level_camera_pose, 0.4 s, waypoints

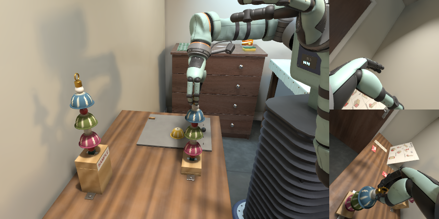R 82 246 549, 0 100 1, -41 1 -91, 8, tips 12 29 104, 20 51 106, 5 49 105. L 98 8 306, -98 -1 20, 19 34 92, 81, tips 13 10 103, 18 -89 104, 3 -90 105. Base. Camera 483, -1 45 89, 100 1 0
R520562387500600501459501409008t500500500i500500500m500500500 L525502326402499520519534592081t500500500i500500500m500500500 B500500500

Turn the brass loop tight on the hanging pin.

R521561387501600500405501470000t502510497i499493498m500496498
